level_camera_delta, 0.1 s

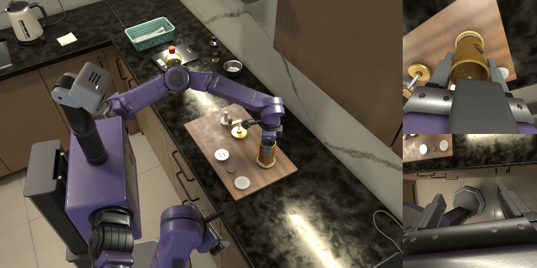R -30 811 417, 24 87 44, 58 24 -78, 94. L 184 1079 889, 0 100 0, -19 0 -98, 59. Base. Camera 1193, -5 74 67, 100 7 0

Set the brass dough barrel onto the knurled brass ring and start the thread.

R499500500 L499506500501500499490 B500500500
